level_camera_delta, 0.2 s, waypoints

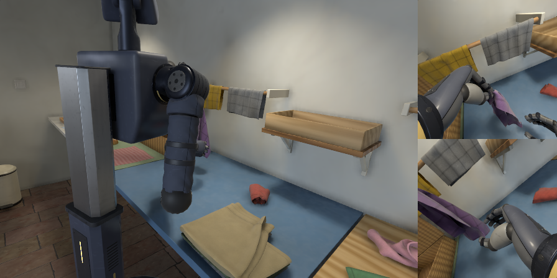R -41 345 1105, -7 28 96, 100 3 6, 36, tips 15 21 124, 21 72 126, 4 73 125, -12 73 121, -28 75 109. L -44 139 1216, 37 92 -16, -73 18 -66, 0, tips 13 -38 125, 20 -49 125, 4 -49 126, -12 -47 122, -28 -49 109. Base. Camera 556, 1 27 96, 100 -5 0

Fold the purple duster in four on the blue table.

R499503514500500501501t500500500i500499500m500501500l500500500 L500500500t504477491i500512495m501506497r500499500l500500500 B500500500
